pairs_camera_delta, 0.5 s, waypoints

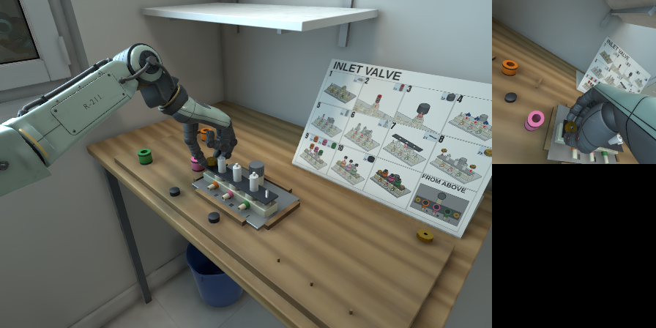R -84 -17 724, 4 85 52, 90 -26 36, 20, tips 19 35 149, 31 74 150, 8 75 150, -14 51 67. Base. Camera 448, -2 -86 -52

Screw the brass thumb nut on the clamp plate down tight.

position x=+0 y=+1 z=+0 rotation rx=-0.1 ry=-27.9 rz=-16.3 grip=+5 thumb thumb_x=+0 thumb_y=-2 thumb_z=+0 index index_x=+0 index_y=+4 index_z=+0 middle middle_x=+0 middle_y=+3 middle_z=+0 ring ring_x=+0 ring_y=-1 ring_z=+3 | base forward=+0 left=+0 turn_left=+0.0
